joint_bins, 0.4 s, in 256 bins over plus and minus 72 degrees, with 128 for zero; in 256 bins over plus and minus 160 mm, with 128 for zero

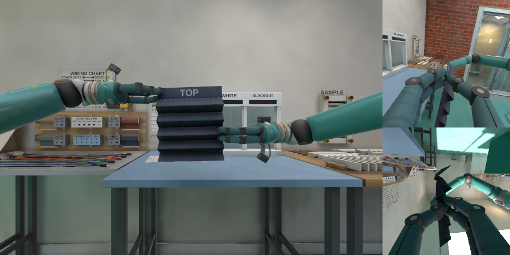R joints 98 64 -85 72 12 68 -26, 578 -86 963, -11 99 -2, -99 -11 -9, 0, tips 0 -4 143, 12 2 144, -12 1 145. L joints 71 49 -10 84 -49 65 -143, 591 95 1078, 8 -100 3, -99 -7 8, 0, tips 0 8 145, 12 -8 147, -12 -10 146. Torso joints 384. Base. Head 0 0. Camera 185 0 981, 100 0 0, 0 -100 0

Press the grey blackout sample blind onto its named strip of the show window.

128 128 128 128 128 128 128 0 128 130 126 128 127 126 128 126 126 128 128 128 128 128 128 128 39 128 135 128 128 121 128 128 123 128 128 128 128 128 128 128
